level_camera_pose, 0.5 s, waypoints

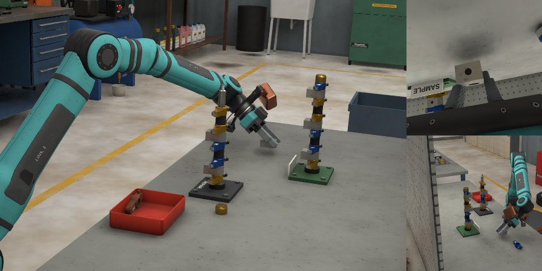R 255 573 2055, 73 64 -24, 32 0 95, 32. Camera 615, 1 26 96, 100 -5 0
R564643764573564476532500595032

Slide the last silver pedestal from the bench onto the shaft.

R548612731573564476532499595000
